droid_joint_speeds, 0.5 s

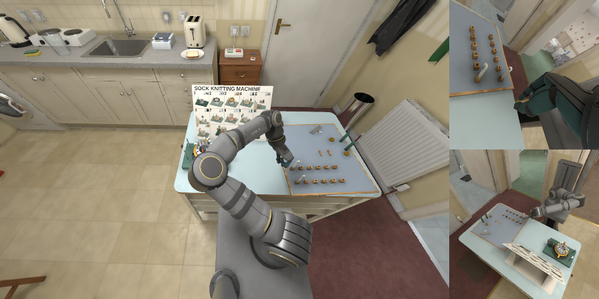R joints -67 68 -91 115 32 85 97, 349 -76 136, 0 -1 -100, -75 -66 1, 1, tips 13 30 104, 13 49 105, 6 37 62. Torso joints 535. Base. Camera 12 161 698, 58 1 -81, 2 -100 0

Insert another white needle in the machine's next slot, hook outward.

[0.86, 0.10, 0.15, -0.26, 0.18, 0.21, 0.33, 0.98, 0.000, 0.000, 0.000, 0.000, 0.000, 0.000, 0.000, 0.000, 0.000, 0.000, 0.000, 0.000, 0.000]
